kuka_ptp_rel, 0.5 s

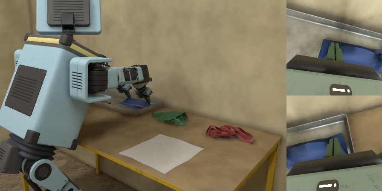R joints 113 -3 -109 49 65 -54 -113, 724 3 852, 59 0 -81, 1 -100 0, 2. L joints 114 27 -107 72 61 -50 -119, 723 189 854, 58 0 -81, 0 -100 0, 2. Torso joints 407. Base. Camera -660 -1135 1366, 73 63 -26, 65 -76 1

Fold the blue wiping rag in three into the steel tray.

R: PTP_REL {A1 -2.99, A2 -3.52, A3 0.50, A4 -9.47, A5 0.25, A6 3.37, A7 -4.79}
R: GRIP(0.0)
L: PTP_REL {A1 -2.01, A2 -2.52, A3 0.13, A4 -5.58, A5 -1.28, A6 2.77, A7 -0.84}
L: GRIP(0.0)
